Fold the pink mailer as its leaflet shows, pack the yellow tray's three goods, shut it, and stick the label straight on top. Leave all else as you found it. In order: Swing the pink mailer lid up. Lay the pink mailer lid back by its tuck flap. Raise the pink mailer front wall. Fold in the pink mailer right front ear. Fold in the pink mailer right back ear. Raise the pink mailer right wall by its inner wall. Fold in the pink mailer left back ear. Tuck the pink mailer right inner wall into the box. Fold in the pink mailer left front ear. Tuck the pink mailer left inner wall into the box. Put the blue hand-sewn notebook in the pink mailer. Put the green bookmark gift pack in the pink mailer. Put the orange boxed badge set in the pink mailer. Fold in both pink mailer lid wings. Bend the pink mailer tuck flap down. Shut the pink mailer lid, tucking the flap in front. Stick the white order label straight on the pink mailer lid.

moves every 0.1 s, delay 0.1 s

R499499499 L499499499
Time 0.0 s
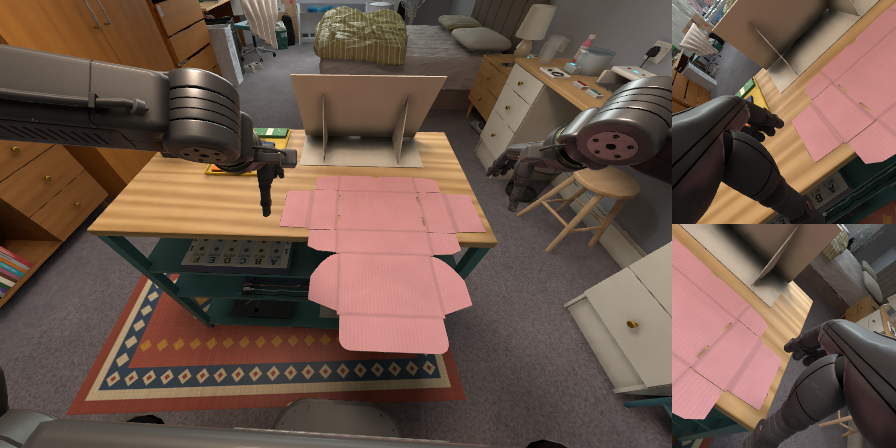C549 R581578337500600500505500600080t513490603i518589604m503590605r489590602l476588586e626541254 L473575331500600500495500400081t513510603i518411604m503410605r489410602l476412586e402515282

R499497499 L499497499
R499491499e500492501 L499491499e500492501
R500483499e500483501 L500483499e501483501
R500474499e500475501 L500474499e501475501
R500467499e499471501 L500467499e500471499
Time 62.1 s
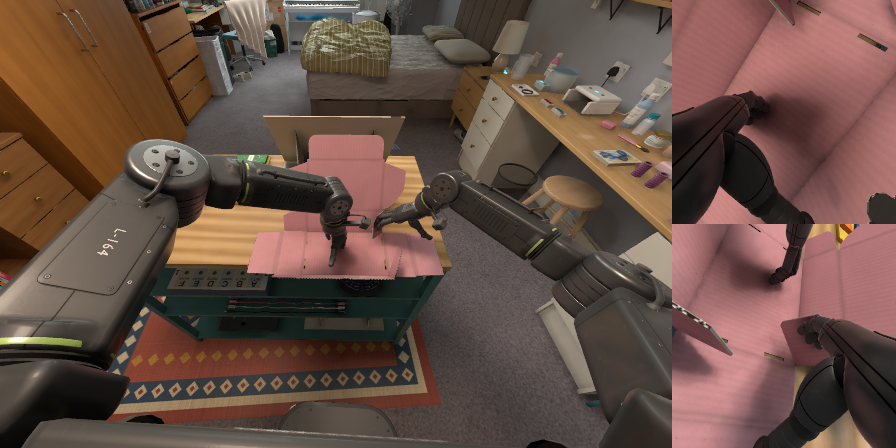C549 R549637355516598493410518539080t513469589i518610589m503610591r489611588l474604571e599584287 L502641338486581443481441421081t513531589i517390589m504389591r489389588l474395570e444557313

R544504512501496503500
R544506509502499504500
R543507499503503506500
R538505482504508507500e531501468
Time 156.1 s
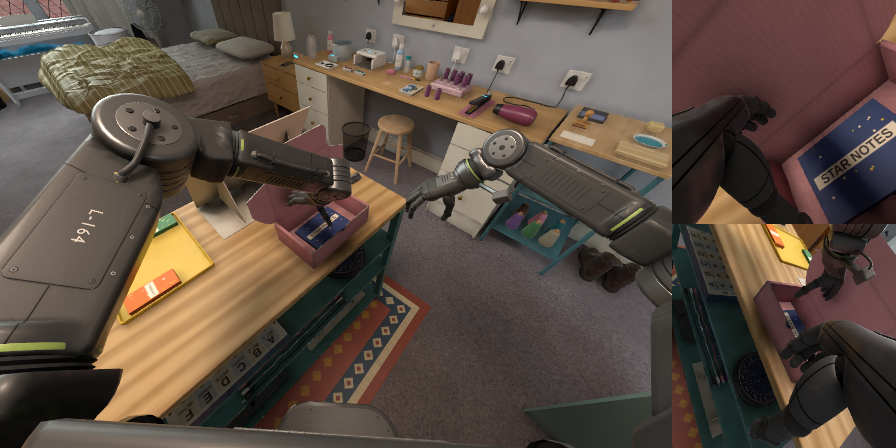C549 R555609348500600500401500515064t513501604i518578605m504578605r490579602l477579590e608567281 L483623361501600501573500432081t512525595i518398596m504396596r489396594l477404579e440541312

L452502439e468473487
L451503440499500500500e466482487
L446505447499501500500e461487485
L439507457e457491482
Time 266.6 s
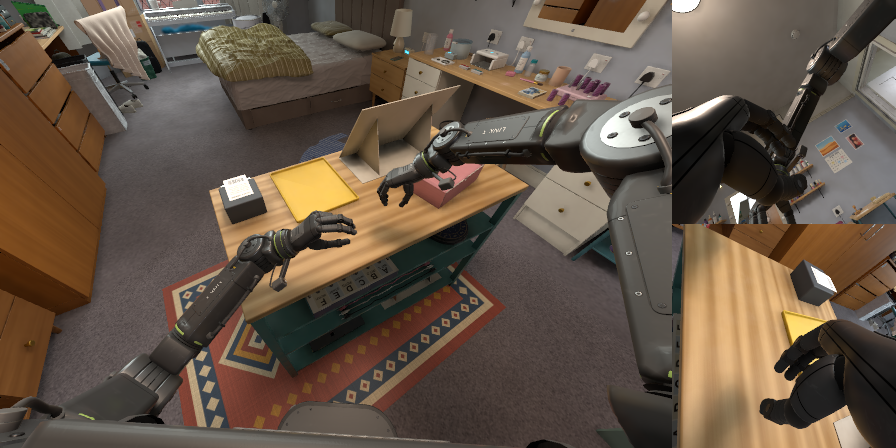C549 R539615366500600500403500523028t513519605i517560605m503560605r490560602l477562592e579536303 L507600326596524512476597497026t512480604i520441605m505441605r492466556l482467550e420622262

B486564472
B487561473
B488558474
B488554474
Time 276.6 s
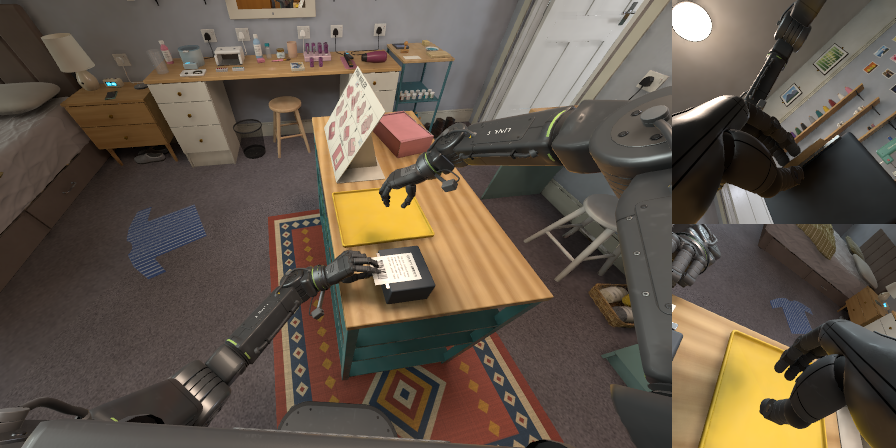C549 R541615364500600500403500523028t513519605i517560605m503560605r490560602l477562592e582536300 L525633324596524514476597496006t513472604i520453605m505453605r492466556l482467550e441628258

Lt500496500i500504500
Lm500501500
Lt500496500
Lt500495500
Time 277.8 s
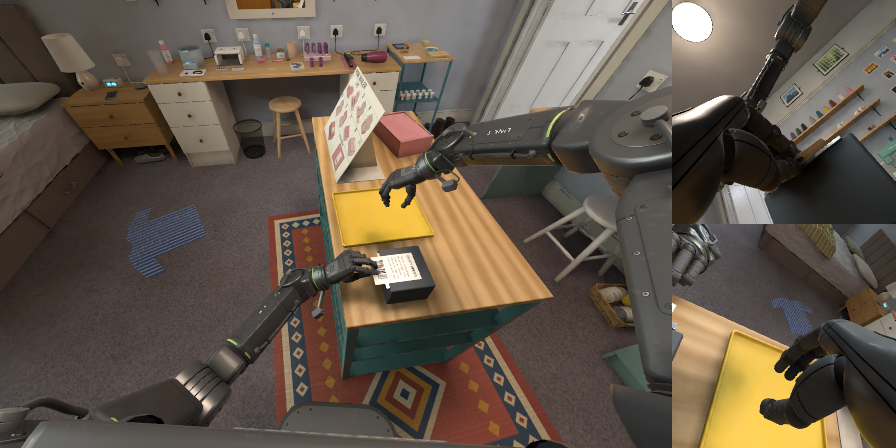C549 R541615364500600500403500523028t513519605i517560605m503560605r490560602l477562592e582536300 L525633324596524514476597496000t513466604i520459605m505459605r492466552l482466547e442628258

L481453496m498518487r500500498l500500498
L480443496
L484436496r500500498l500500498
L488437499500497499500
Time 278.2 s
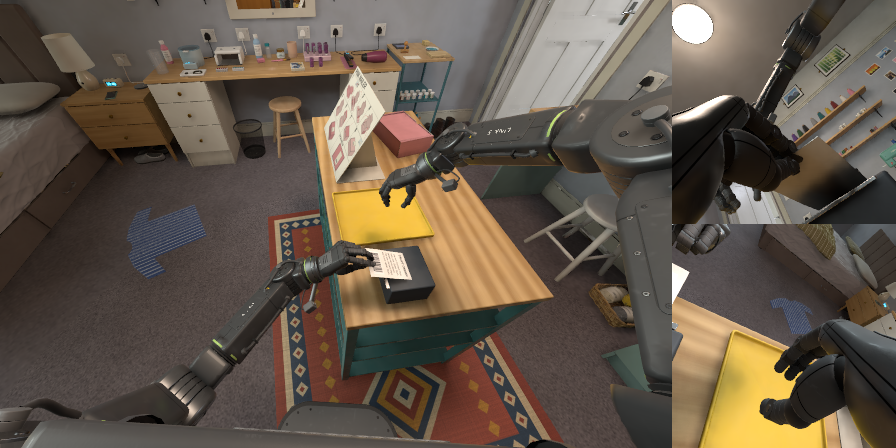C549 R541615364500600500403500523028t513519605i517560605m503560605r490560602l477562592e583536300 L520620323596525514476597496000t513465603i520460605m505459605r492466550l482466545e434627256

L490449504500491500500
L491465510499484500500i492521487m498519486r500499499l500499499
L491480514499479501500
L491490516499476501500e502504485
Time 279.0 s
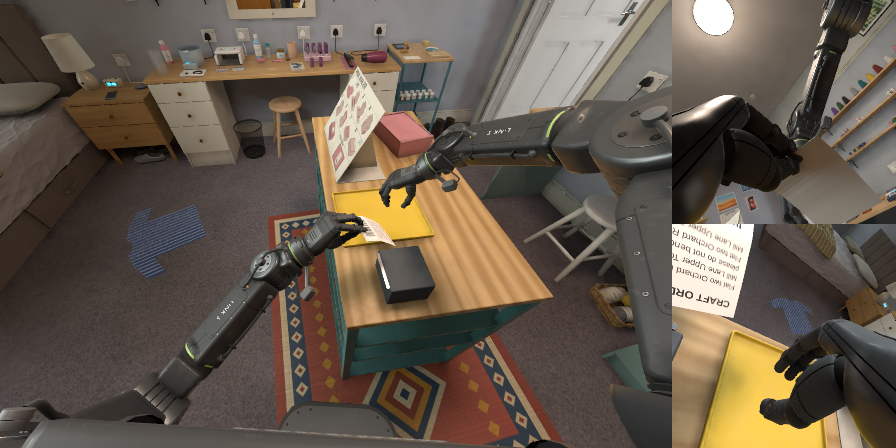C549 R541615364500600500403500523028t513519605i517560605m503560605r490560602l477562592e583536300 L514601332585528545477596485000t513465603i520459605m505459605r492465548l482465543e427626253

L492499518499475502500
L493500518499475502500
L493500518498475501500
L493500518498475502500
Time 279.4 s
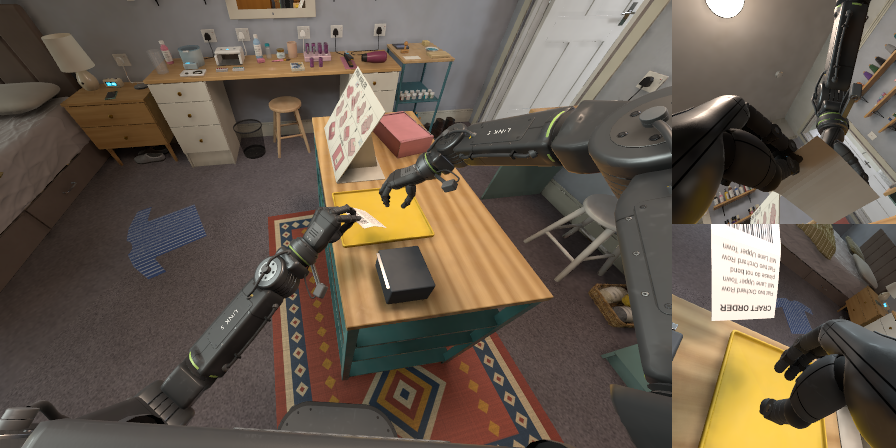C549 R541615364500600500403500523028t513519605i517560605m503560605r490560602l477562592e583536300 L511600339569530566480595477000t512465603i520459605m505459605r492465547l482465543e429627250

L493500518498475502500e515503505
L493500518498475502500e519504505
L493500518498475502500e524504506
L494500519498475502500e525502509
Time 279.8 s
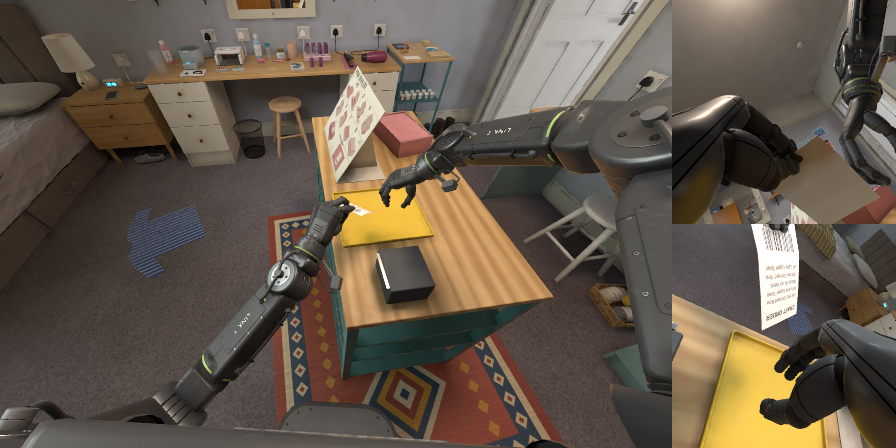C549 R541615364500600500403500523028t513519605i517560605m503560605r490560602l477562592e582536300 L508600345548533581485594470000t512465603i520459605m505459605r492465547l482465543e434629250

L494500519498475502500e525500514
L494499520498475502500e524498518
L494500519498475502500e523497521
L494499517499478502500e521496521
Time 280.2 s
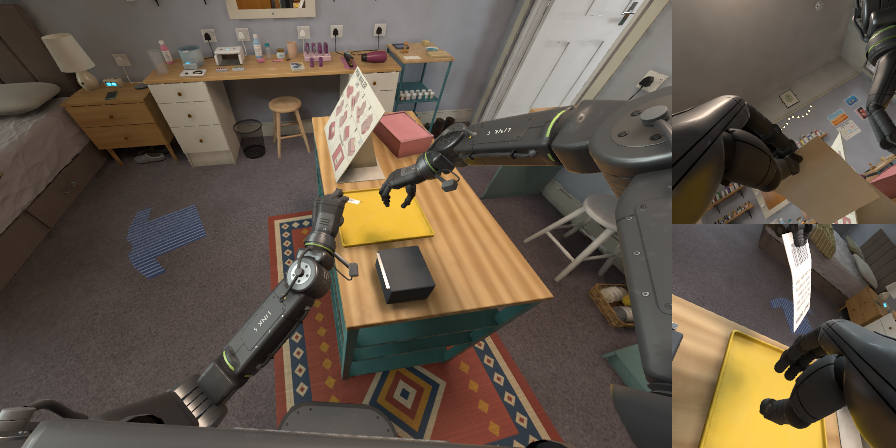C549 R541615364500600500403500523028t513519605i517560605m503560605r490560602l477562592e582536300 L505600352523536590492593465000t512465603i520459605m505459605r492465547l482465543e442629254

L496500511499485501500e514496515
hold
hold
L499500499
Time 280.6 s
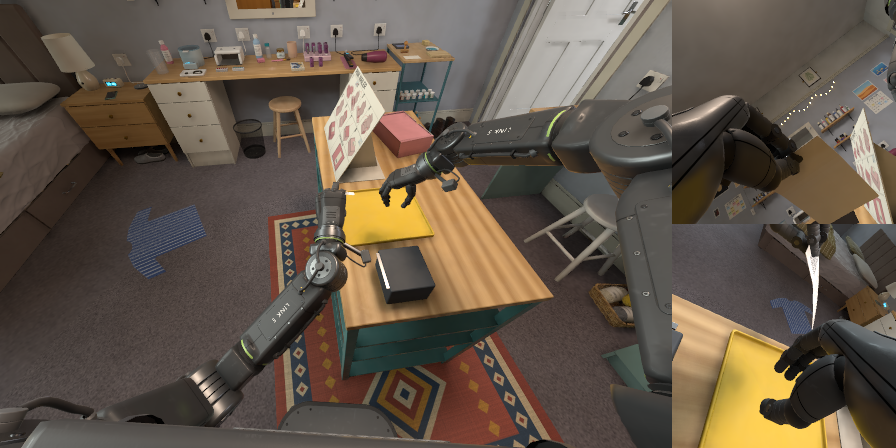C549 R541615364500600500403500523028t513519605i517560605m503560605r490560602l477562592e582536299 L503600357505537593498593463000t512465603i520459605m505459605r492465547l482465543e447628258

hold
hold
B499498501
B498494505
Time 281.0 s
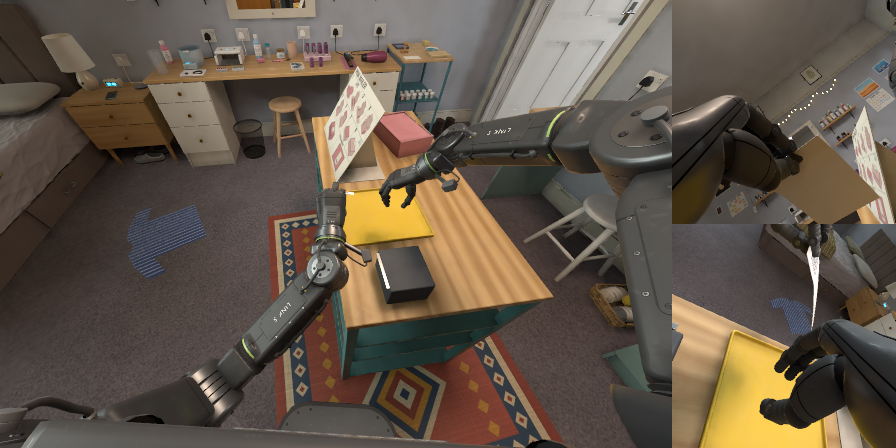C549 R541615364500600500403500523028t513519605i517560605m503560605r490560602l477562592e582536300 L503600357504538593498593462000t512465603i520459605m505459605r492465547l482465543e447628259

B496488509
B494483513
B492478517
B491473520
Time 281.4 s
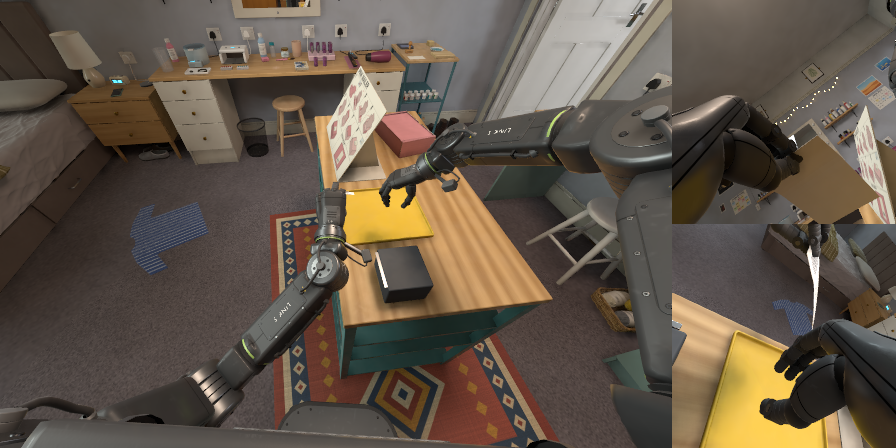C549 R541615364501600500403501523028t513519605i517560605m503560605r490560602l477562592e583536299 L503600357504538593499593462000t512465603i520459605m505459605r492465547l482465543e448628258

B489468524
B487463528
B486458531
B485454534
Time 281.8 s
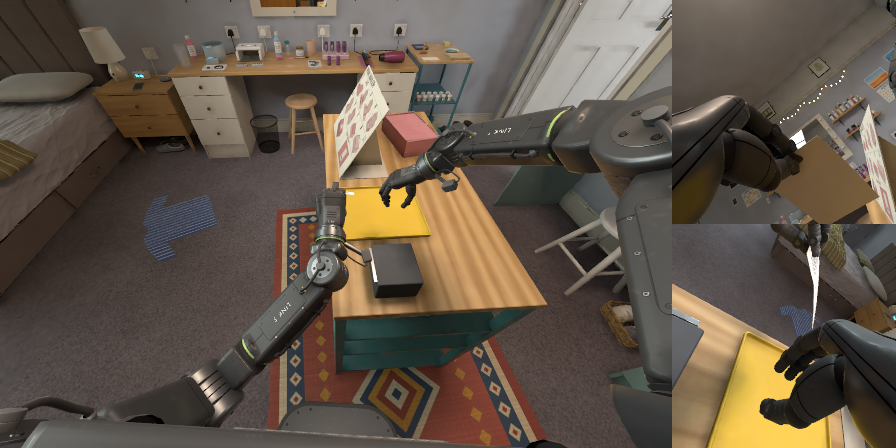C549 R541615364501600500403501523028t513519605i517560605m503560605r490560602l477562592e583536299 L503600357504538593499593462000t512465603i520459605m505459605r492465547l482465543e448628258

B484450538
Lt507465476i492522486r499499500 B483446541
B482442543
B480440545
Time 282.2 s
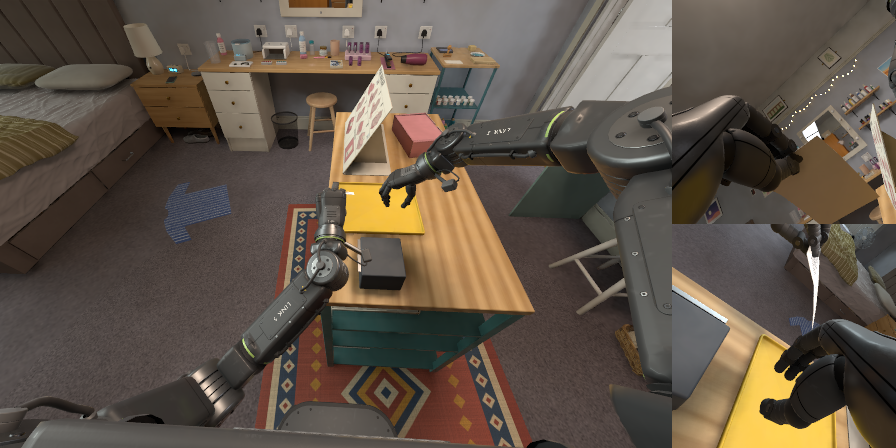C549 R541615365500600500403500523028t513519605i517560605m503560605r490560602l477562592e581536302 L503599358504537593498593463000t513465603i520459605m505459605r492464547l482465543e446628261

B480437547
B479435549
B479432550
B478430552
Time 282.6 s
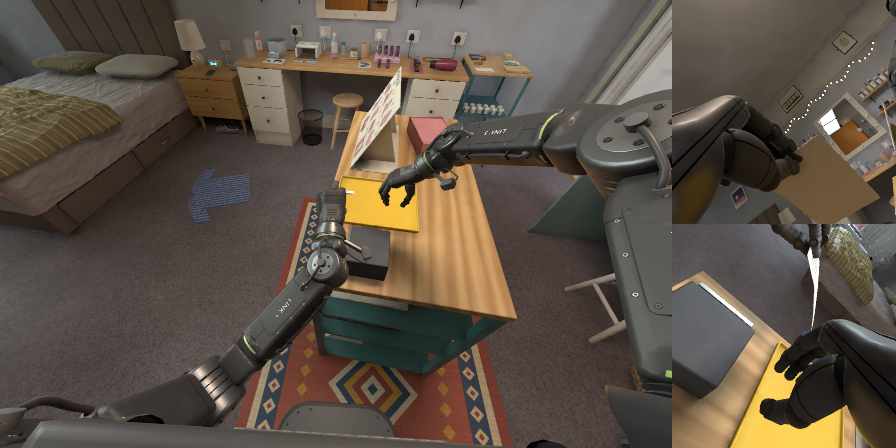C549 R541615367501600500403501523028t513519605i517560605m503560605r490560602l477562592e582538305 L504599361504537593499593463000t513465603i520459605m505459605r491464547l482465543e449628264

B478429553
B478429553
B478428553
B477428554
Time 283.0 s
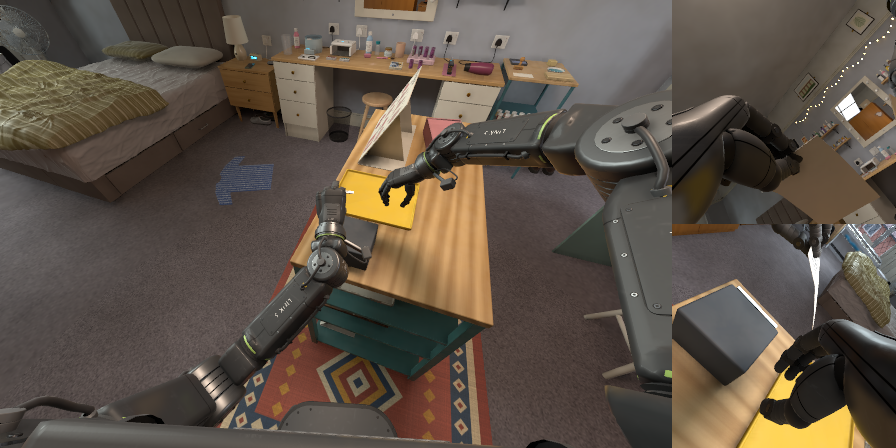C549 R541615367500600500403500523028t513519605i517560605m503560605r490560602l477562592e581538305 L503599361504537593498593463000t513465603i520459605m505459605r491464547l482465543e448628264

B477429554
B478430553
B480431552
B481432552
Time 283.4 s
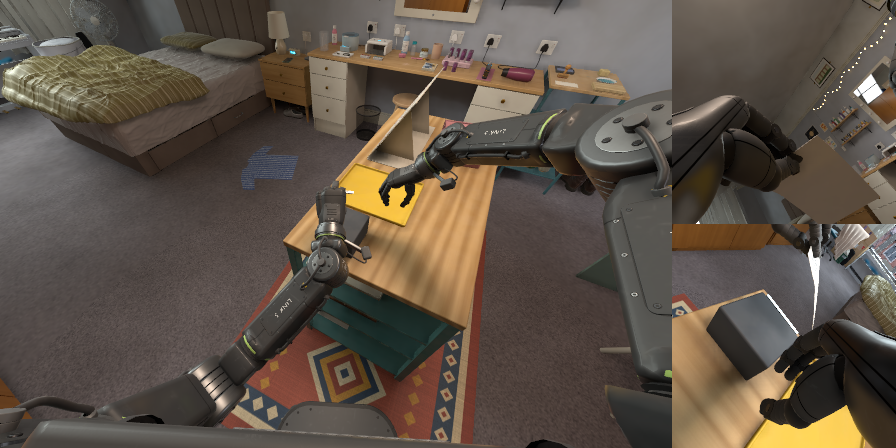C549 R541615367501600500403501523028t513519605i517560605m503560605r490560602l477562592e582538304 L504600360504538593499593462000t513465603i520459605m505459605r491464547l482465543e449628263

B480434550
B479436547
B480440544
B481443542
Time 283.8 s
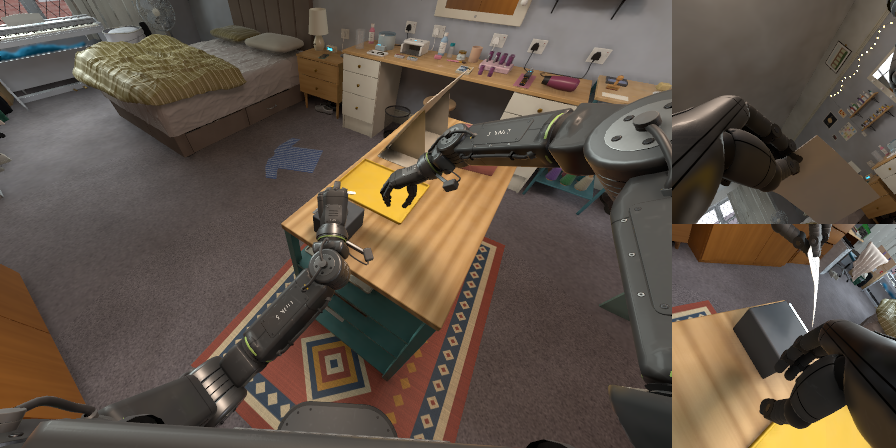C549 R542615366500600500403500523028t513519605i517560605m503560605r490560602l477562592e583537302 L504600359504537593498593463000t513465603i520459605m505459605r491464547l482465543e449628262

B483447540
B484451537
B485455534
B486459531
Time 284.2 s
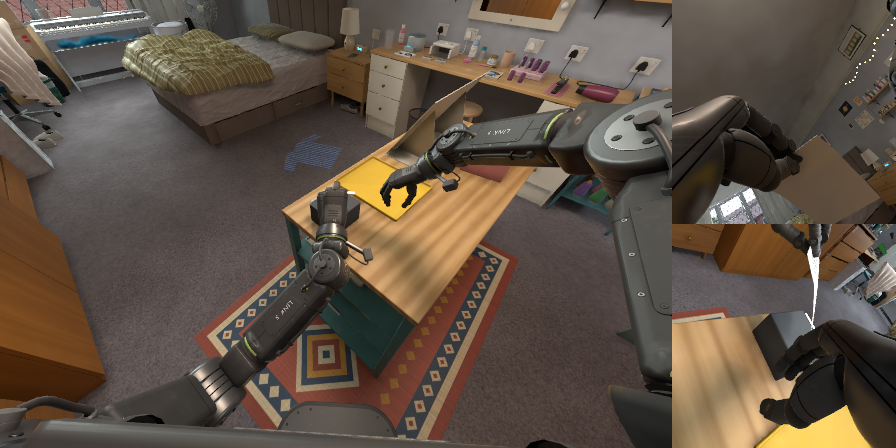C549 R542615366500600500403500523028t513519605i517560605m503560605r490560602l477562592e584537302 L504600359504537593498593463000t513465603i520459605m505459605r491464547l482465543e449628262

B487463528
B489468524
B491473520
B492478516
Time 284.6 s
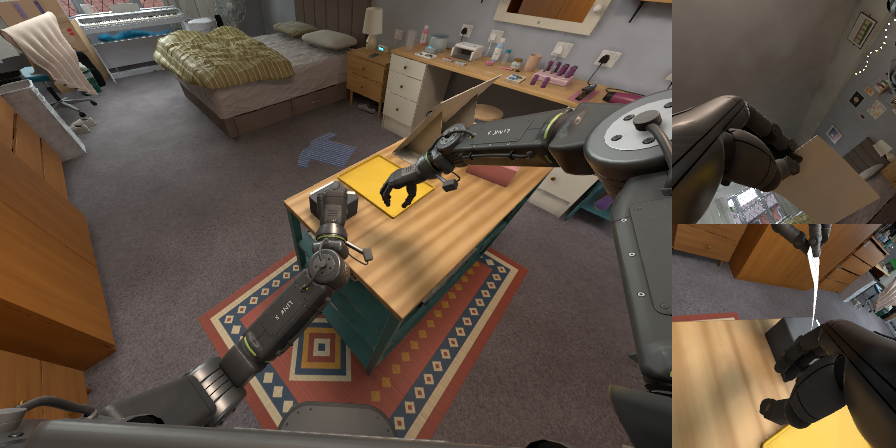C549 R542615366501600500403500523028t513519605i517560605m503560605r490560602l477562592e584537302 L504600359504537593499593463000t513465603i520459605m505459605r491464547l482465543e449628262

B494483513
B496489509
B498494504
B499498501
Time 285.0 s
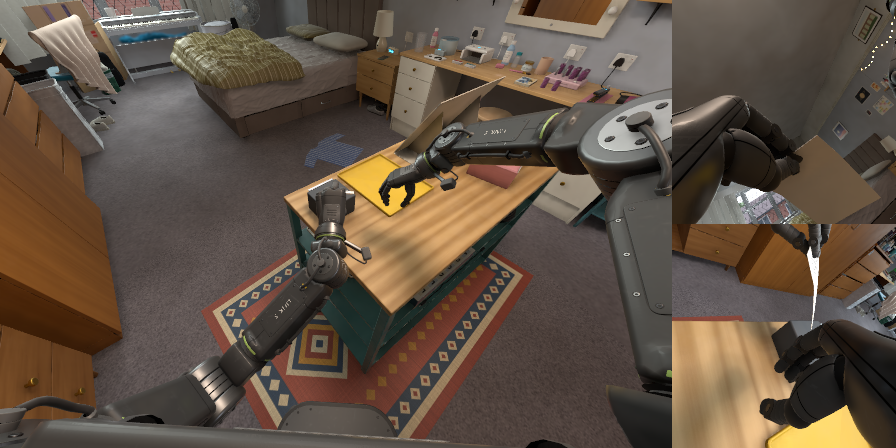C548 R541615367500600500403500523028t513519605i517560605m503560605r490560602l477562592e580538305 L503599361504537593498593463000t513465603i520459605m505459605r491464547l482465543e446628265

B500497501
B501494503
B501490504
B501486505
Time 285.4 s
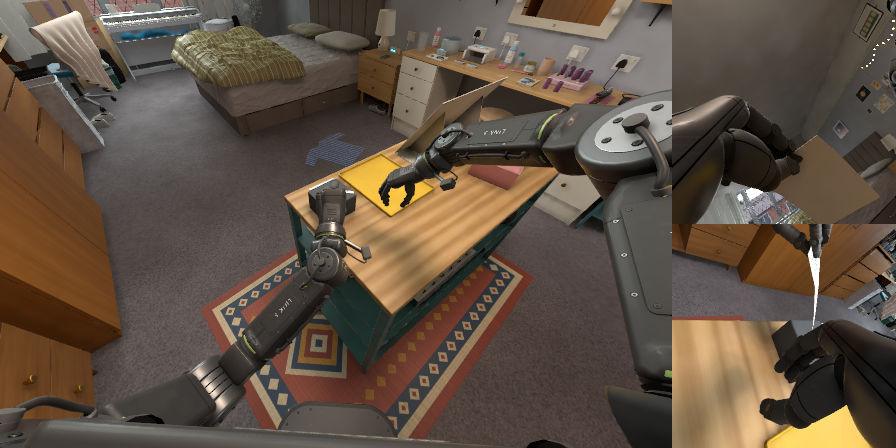C549 R541615367501600500403501523028t513519605i517560605m503560605r490560602l477562592e582538304 L504600360504537593499593463000t513465603i520459605m505459605r491464547l482465543e449628264

B501483507
B501480508
B502477509
B502473511
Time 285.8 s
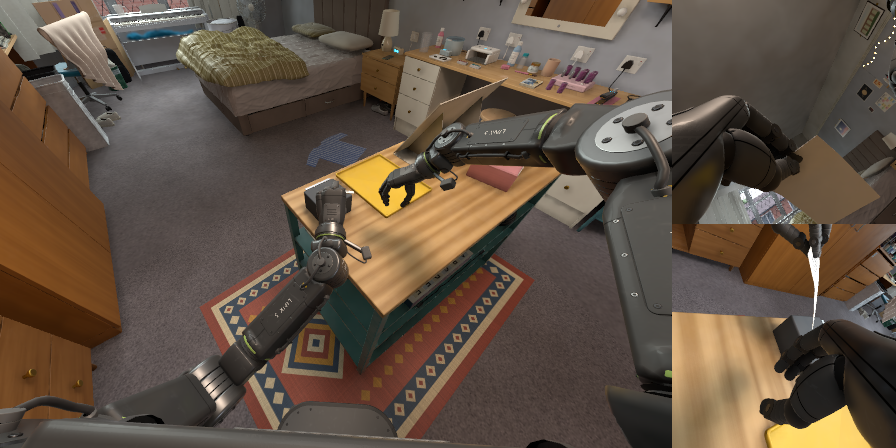C549 R541615367500600500403500523028t513519605i517560605m503560605r490560602l477562592e581538304 L503600360504537593498593463000t513465603i520459605m505459605r491464547l482465543e448628264

B503470512
B504466513
B504463514
B503461515
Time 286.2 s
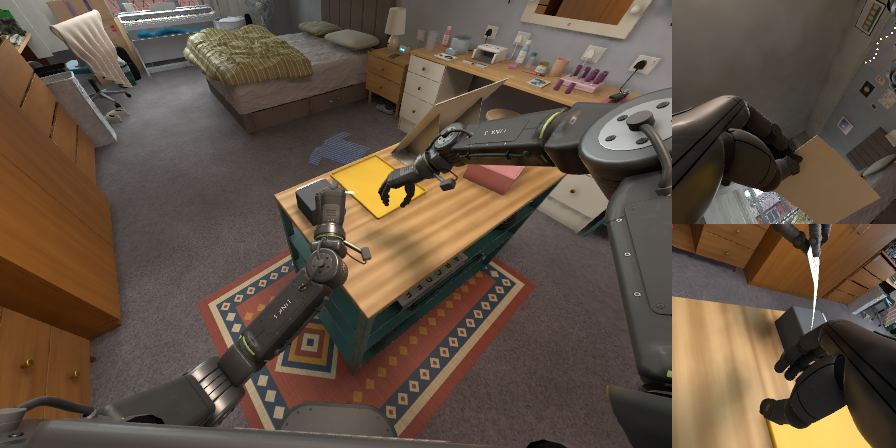C549 R540615366500600500403500523028t513519605i517560605m503560605r490560602l477562592e579537302 L502600359504538593498593462000t513465603i520459605m505459605r491464547l482465543e445628261

B503459517
B504456518
B504453519
B504450520
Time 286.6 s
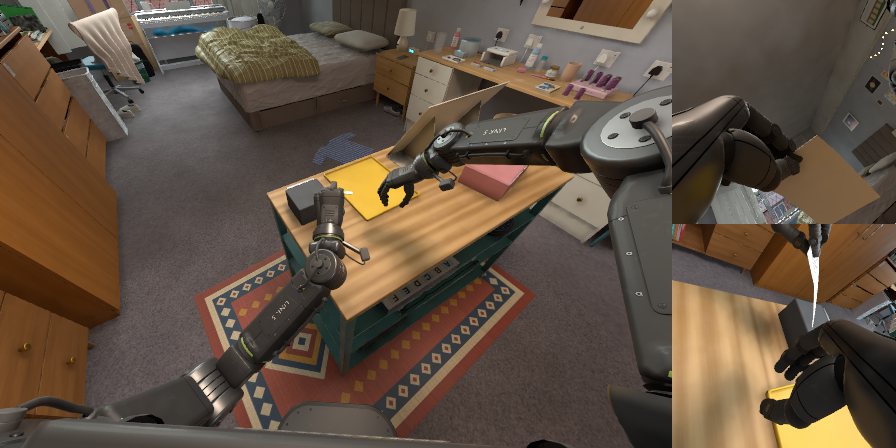C549 R540615366500600500403500523028t513519605i517560605m503560605r490560602l477562592e582537303 L502600359504537593498593463000t513465603i520459605m505459605r491464547l482465543e448628261

Lt506465477i492523486 B505447521
B505445521
B505443522
B506441523
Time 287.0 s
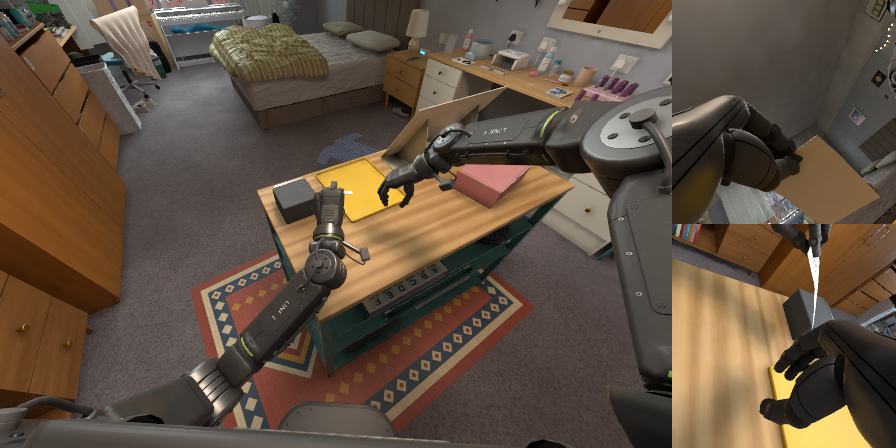C549 R540615366500600500403500523028t513519605i517560605m503560605r490560602l477562592e580537303 L502600359504537593498593463000t513465603i520459605m505459605r491464547l482465543e445628262

B506440524
B506438525
B507435526
B507433527
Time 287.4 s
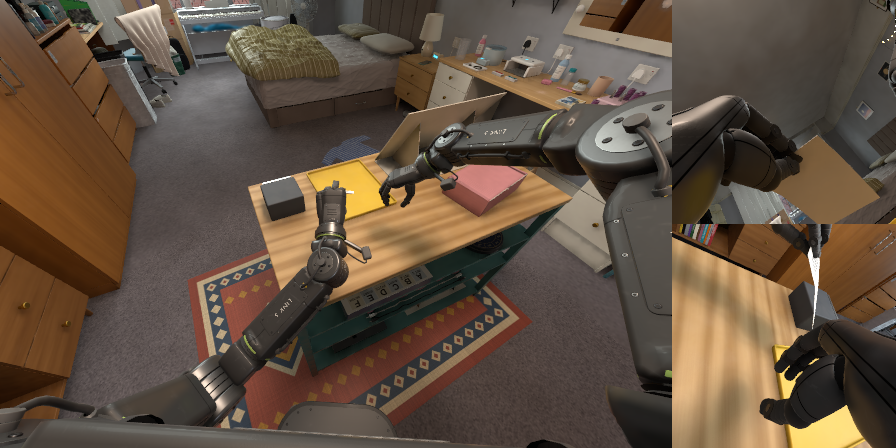C549 R541615367500600500403500523028t513519605i517560605m503560605r490560602l477562592e584538306 L504599361504537593498593463000t513465603i520459605m505459605r491464547l482465543e451628264

B506432527
B506431527
B507430528
B508429528
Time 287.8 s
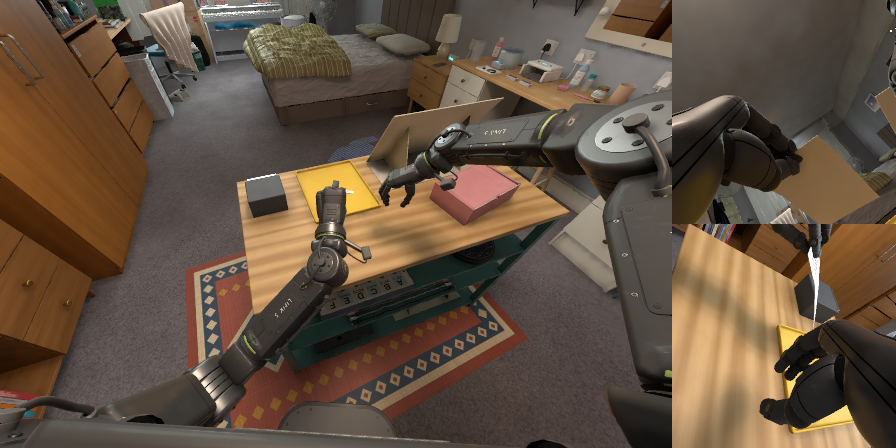C549 R541615367500600500403500523028t513519605i517560605m503560605r490560602l477562592e581538305 L503599361504537593498593463000t513465603i520459605m505459605r491464547l482465543e448628264

B508429529
B508428529
B508428529
B507427529
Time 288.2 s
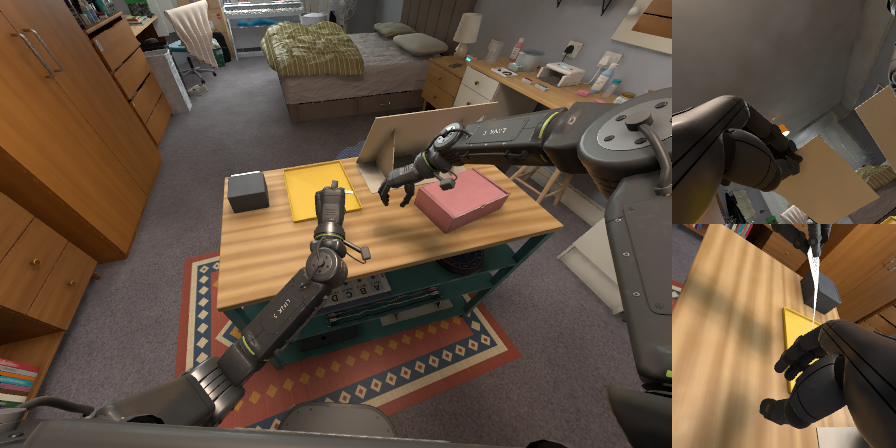C549 R540615366500600500403500523028t513519605i517560605m503560605r490560602l477562592e579537303 L502600359504538593498593462000t513465603i520459605m505459605r491464547l482465543e445627262

B507427529
B507427529
B507427529
L499502502 B507427529
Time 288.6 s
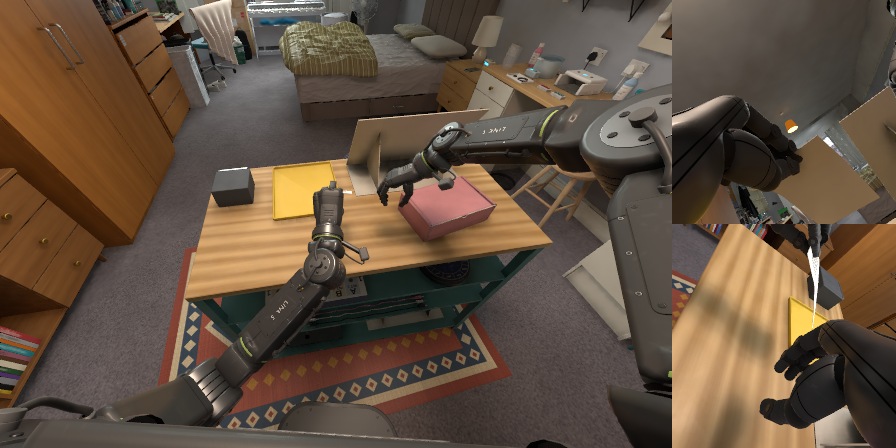C549 R539615366500600500403500523028t513519605i517560605m503560605r490560602l477562592e579536303 L501599359504537593498593463000t513465603i520459605m505459605r491464547l482465543e444628262

B507428528
B507428528
B507429528
B507430528
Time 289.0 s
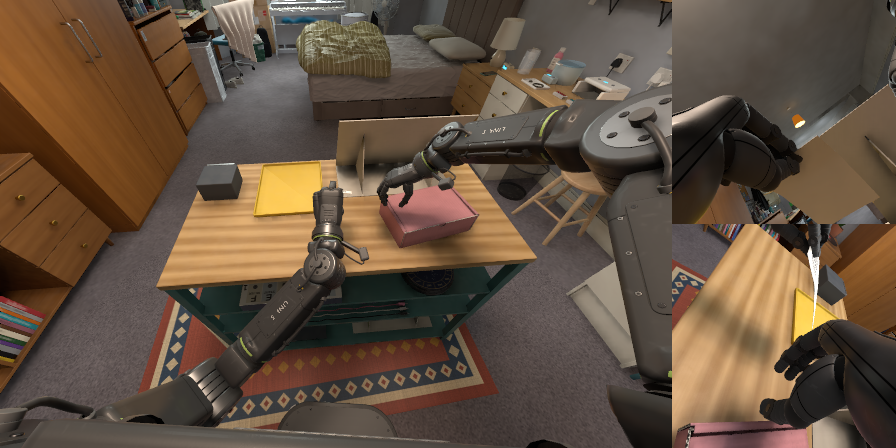C549 R539615366500600500403500523028t513519605i517560605m503560605r490560602l477562592e579536303 L501599359504537593498593463000t513465603i520459605m505459605r491464547l482465543e444628261

B507432527
B507433526
B507435526
B507436525
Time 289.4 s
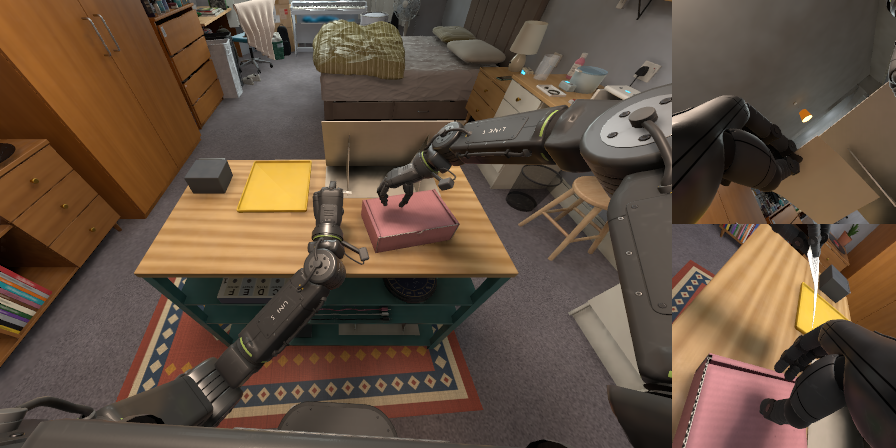C549 R539615366500600500403500523028t513519605i517560605m503560605r490560602l477562592e579536302 L501599359504537593498593463000t513465603i520459605m505459605r491464547l482465543e445627261

B507437524
B507439524
B506442523
B505444522
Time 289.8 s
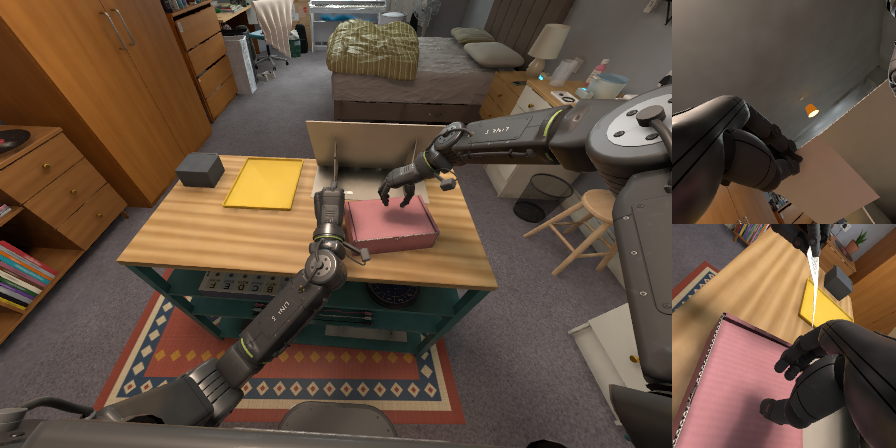C549 R540615365500600500403500523028t513519605i517560605m503560605r490560602l477562592e581535301 L502599358504537593498593463000t513465603i520459605m505459605r491464547l482465543e446627260

B505446521
B505448522
B505451521
B505453520
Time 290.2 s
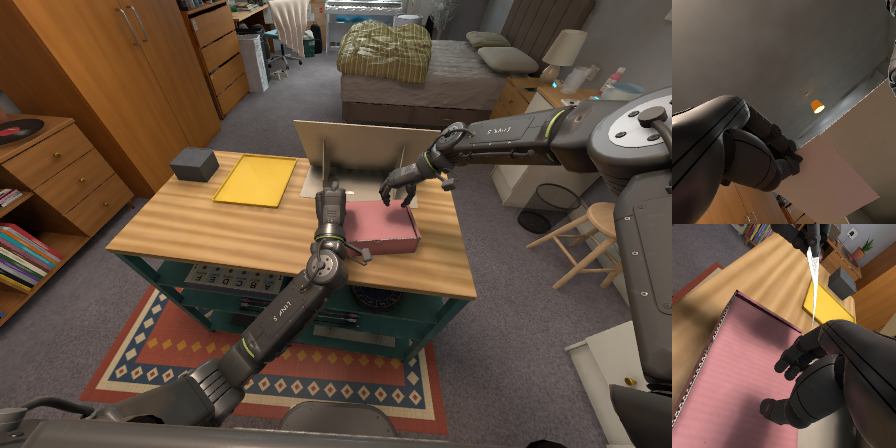C549 R542614365501600500403501523028t513519605i517560605m503560605r490560602l477562592e584536302 L504599358504537593499593463000t513465603i520459605m505459605r491464547l482465543e449627261

B505456518
B504459516
Li491524485 B503462514
B502465513
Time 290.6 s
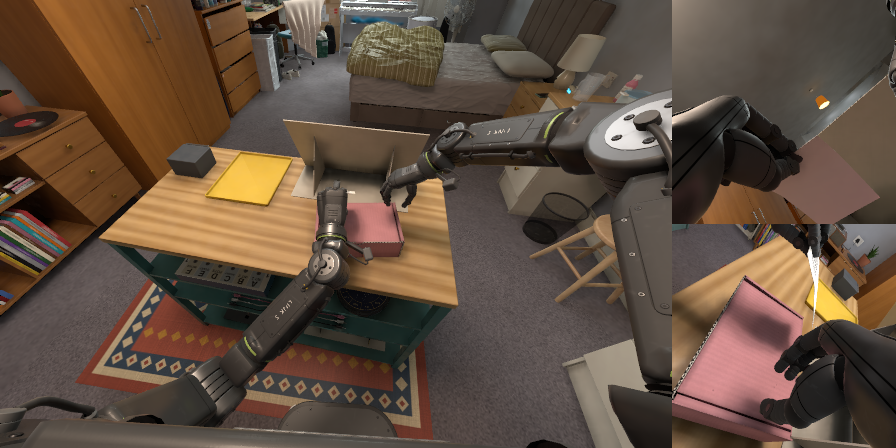C549 R542615366500600500403500523028t513519605i517560605m503560605r490560602l477562592e584537303 L504599359504537593498593463000t513465603i520459605m505459605r491464547l482465543e449627262

B502468512
B502471511
B502474510
B502477509
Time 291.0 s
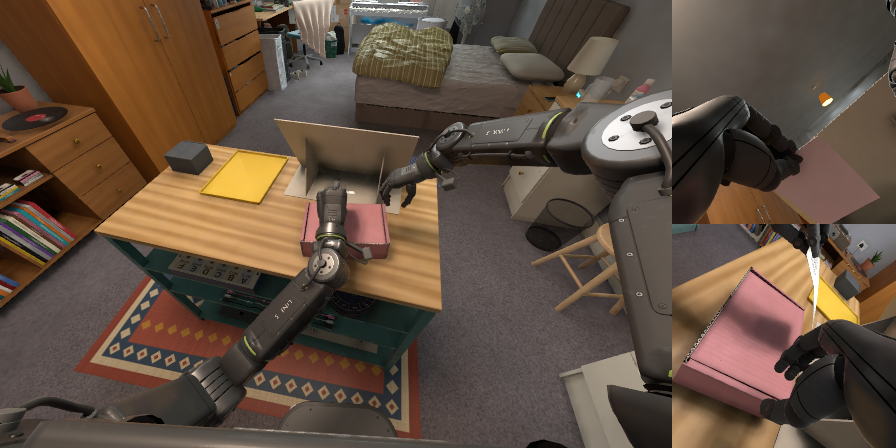C549 R542615366500600500403500523028t513519605i517560605m503560605r490560602l477562592e583537303 L504599359504537593498593463000t513465603i520460605m505459605r491464547l482465543e449627263

B502480507
B502484506
B501488505
B501491503
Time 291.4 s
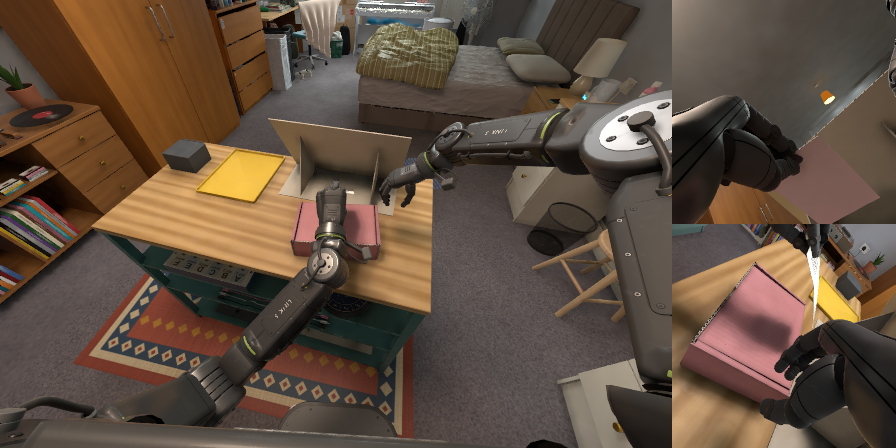C549 R541615367500600500403500523028t513519605i517560605m503560605r490560602l477562592e582537304 L504599360504537593498593463000t513465603i520460605m505459605r491464547l482465543e448628263

B500494502
hold
hold
hold
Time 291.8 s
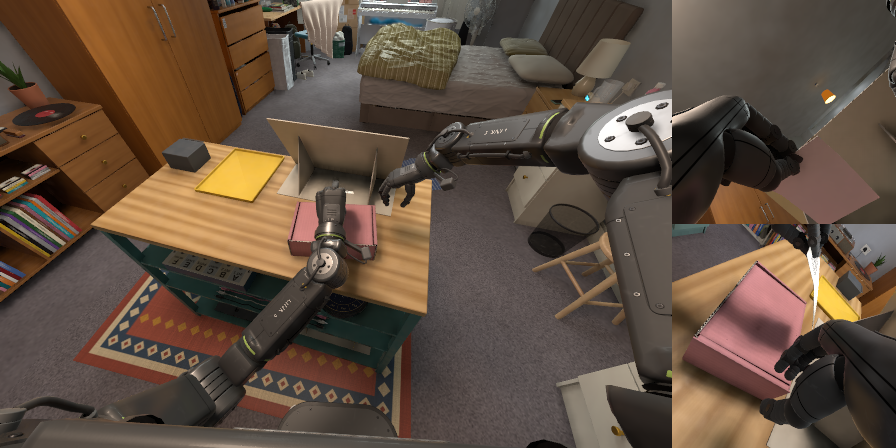C549 R541615367500600500403500523028t513519605i517560605m503560605r490560602l477562592e582537304 L503600360504537593498593463000t513465603i520460605m505459605r491464547l482465543e448628263

hold
hold
L500512502e490500500
R497502502 L498523503500501500500e482498503
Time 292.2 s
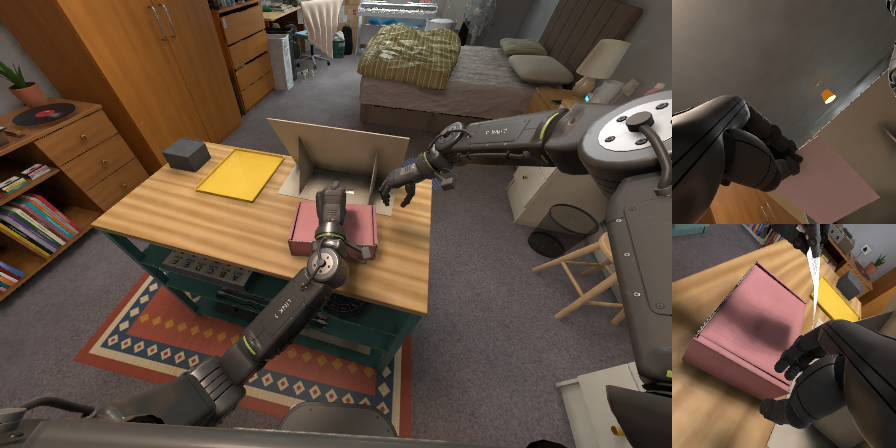C549 R541615367501600500403500523028t513519605i517560605m503560605r490560602l477562592e582537304 L504600360504537593499593463000t513465603i520460605m505459605r491464547l482465543e448627263

R480501507500503500500e496498501 L497531504e476496505
R460501512500507501500e488502505 L496534504e476495506
R445501515500510501500e480505508 L496535504500501501500e481497503
R438500517500511501500e474507509 L496535503e486499499
